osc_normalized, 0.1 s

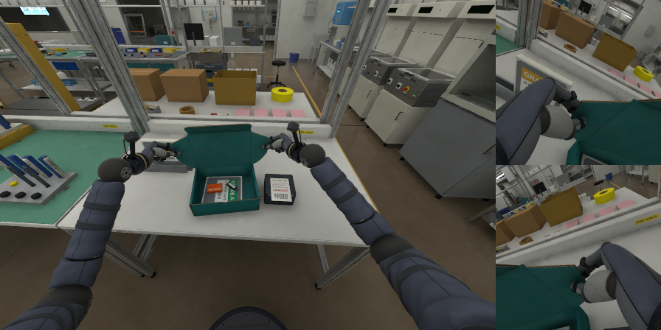R 673 -96 195, 37 78 -51, 91 -41 3, 0, tips 14 41 124, 24 52 126, 6 56 126, -10 42 56, -22 42 51. L 649 245 195, 47 -73 -50, -85 -52 -3, 0, tips 14 -40 124, 23 -52 125, 6 -55 126, -10 -41 57, -22 -41 52. Base. Camera 133 -4 593, 73 -3 -68, -5 -100 0

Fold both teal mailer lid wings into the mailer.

[-0.025, 0.011, -0.001, 0.005, 0.004, -0.096, 1.00, 0.000, 0.000, 0.000, 0.000, 0.000, 0.000, -0.002, -0.008, -0.002, 0.000, 0.000, 0.000, 0.000, 0.000, 0.000, -0.021, -0.013, 0.001, -0.006, 0.005, 0.103, 1.00, 0.000, 0.000, 0.000, 0.000, 0.000, 0.000, 0.001, 0.007, -0.005, 0.000, 0.000, 0.000, 0.000, 0.000, 0.000, 0.000, 0.000, 0.000]
